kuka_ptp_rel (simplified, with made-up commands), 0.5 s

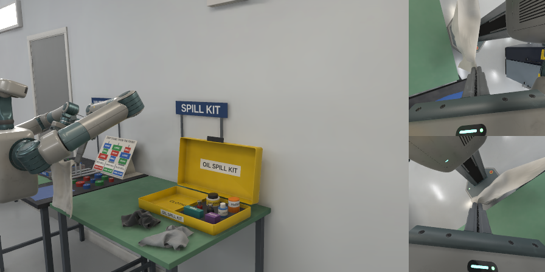R joints 120 25 -100 121 -39 80 -49, 339 -59 321, -43 0 -90, 64 71 -30, 2. L joints 96 43 -70 128 134 -105 6, 338 188 320, -42 0 -91, -91 0 42, 3. Torso joints 734. Base. Camera -453 -1617 697, 73 66 -16, 67 -74 -1

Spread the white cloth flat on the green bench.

R: PTP_REL {A1 -1.53, A2 -0.30, A3 -1.04, A4 3.45, A5 -2.45, A6 -3.49, A7 2.11}
R: GRIP(0.0)
L: PTP_REL {A1 -2.27, A2 0.88, A3 -0.75, A4 3.88, A5 -2.16, A6 2.43, A7 1.18}
L: GRIP(3.3)
